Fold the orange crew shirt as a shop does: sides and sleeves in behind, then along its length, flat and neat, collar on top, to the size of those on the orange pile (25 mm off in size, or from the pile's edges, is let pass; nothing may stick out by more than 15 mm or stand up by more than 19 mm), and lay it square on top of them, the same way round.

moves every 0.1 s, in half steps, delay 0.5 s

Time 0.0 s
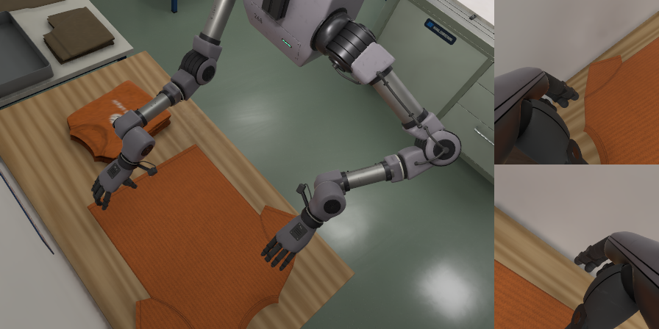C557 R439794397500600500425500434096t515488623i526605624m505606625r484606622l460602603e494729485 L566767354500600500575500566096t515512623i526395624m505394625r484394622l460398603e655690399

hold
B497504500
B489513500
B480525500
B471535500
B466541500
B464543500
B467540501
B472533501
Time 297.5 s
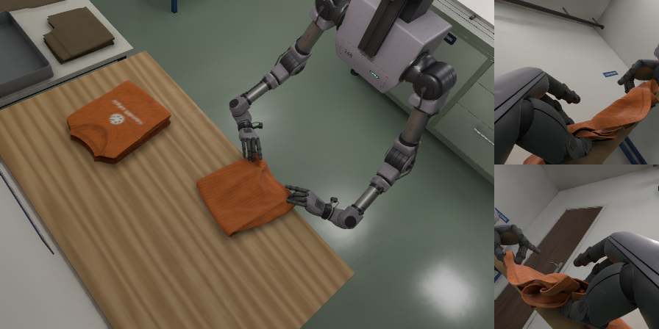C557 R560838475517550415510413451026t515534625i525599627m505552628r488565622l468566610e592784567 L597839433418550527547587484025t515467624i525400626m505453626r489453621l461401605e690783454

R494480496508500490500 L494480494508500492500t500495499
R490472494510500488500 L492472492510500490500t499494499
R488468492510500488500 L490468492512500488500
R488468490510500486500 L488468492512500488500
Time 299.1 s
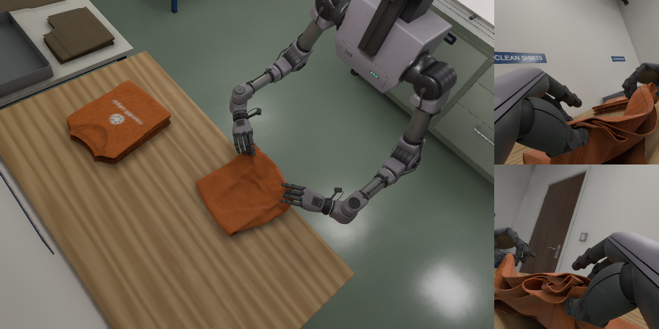C557 R552819470533559426484427434021t515538624i525596627m505552628r487569622l467570610e594783572 L590819427431559542568573508014t517456623i525407628m505449627r487431621l462406607e696783456

R474458482508506482500 L474458482516496490500
R476460482508506484500 L474458482514496490500
R474460480508506484500 L474458480514494490500
R472458480506506484500 L474460480516494490500
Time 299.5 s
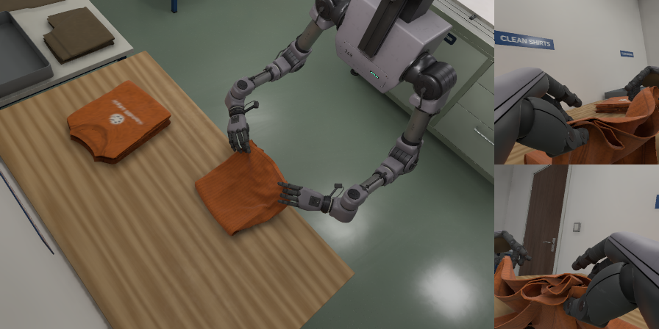C557 R547807466542560432471438427021t515538624i525596627m505552628r487569622l467570610e591783570 L584807424438560550576562520013t517456623i525407628m505449627r487431622l463409608e693783455

R472458482508506484500 L474460482516494490500
R472458482508506484500 L472458482514494492500
R472458482508506484500 L472458482514494492500
R474460482508506484500 L474460480516494490500
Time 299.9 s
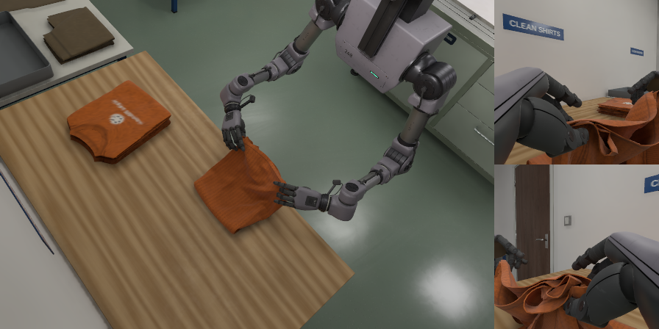C557 R541798462547558434460447425021t515538624i525596627m505552628r487569622l467570610e587783566 L579798420441559555580553530014t517456623i525407628m505449627r487431622l463410609e687783453

R474458480508506484500 L474460480516494490500
R480470484506504488500 L480470484510494492500
R492488494 L492486494504498496500
hold
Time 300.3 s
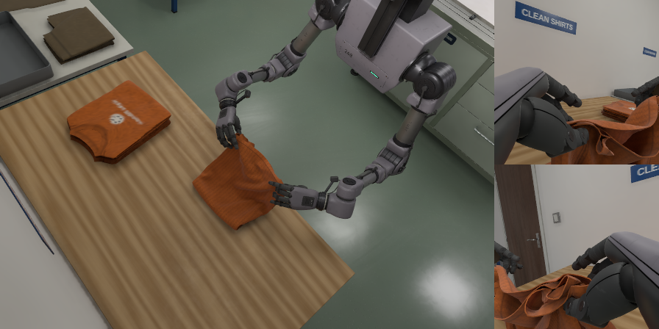C557 R535789459551556435451457424021t515538624i525596627m505552628r487569622l467570610e583783561 L573789416442556559581543539014t517456623i525406628m505449627r487431622l463410609e680783450

R502500502
hold
hold
hold
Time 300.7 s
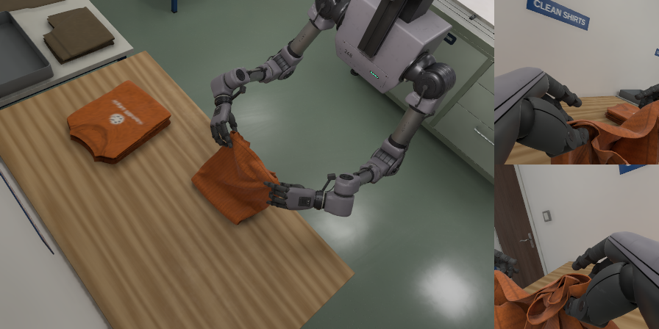C557 R531783456554554436445465424021t515538624i525596627m505552628r487569622l467570610e579782556 L569783413443554562582535545014t517456623i525406628m505449627r487431622l463410609e674783448

hold
hold
hold
hold
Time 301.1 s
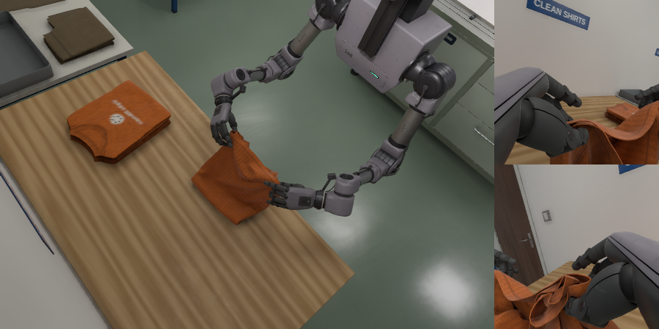C557 R531783456554554436445465424021t515538624i525596627m505552628r487569622l467570610e579782557 L569783413443554562582535545014t517456623i525406628m505449627r487431622l463410609e674783448

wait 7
R510500512 L504502508498500502500
R520502524498498504500 L510502518496502502500
R528504534496496506500 L518504528496502502500
R530504538496496506500 L518504528494504504500
R534502538496496506500 L518504530494504506500
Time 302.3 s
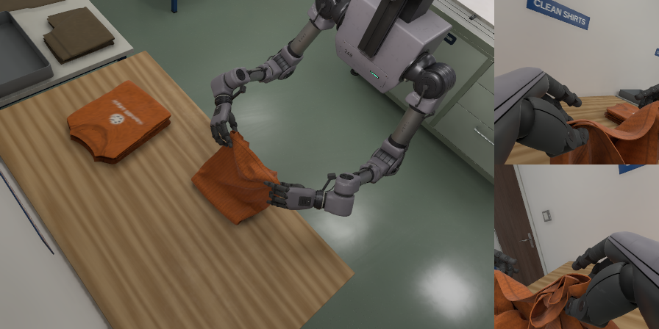C557 R531783456554554436445465424021t515538624i525596627m505552628r487569622l467570610e579782557 L569783413443554562582535544014t517456623i525406628m505449627r487431622l463410609e674783448

R534502538496498506500 L520502528494504504500
R530504534498498506500 L518502526496504504500
R522504530498496504500 L512504522496502504500
R510512524496496506500 L502506518496502504500
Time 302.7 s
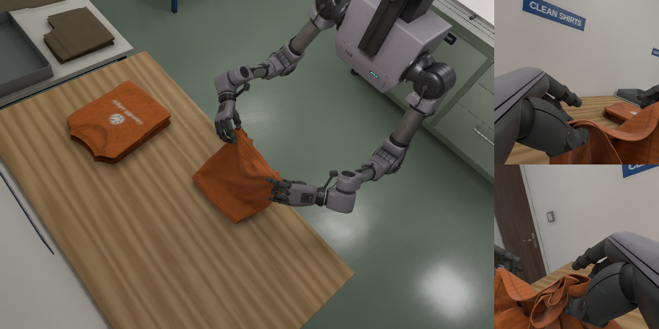C557 R537784462553555436448461424021t515538624i525596627m505552628r487569622l467570610e582782565 L572784418443555561582539542014t517456623i525406628m505449627r487431622l463410609e678784452

R498524526494496512500 L492512520496502502500
R494536528492496514500 L486516522494502502500
R492542532490496516500 L482518524492504504500
R492546536490496520500 L482522526492504506500
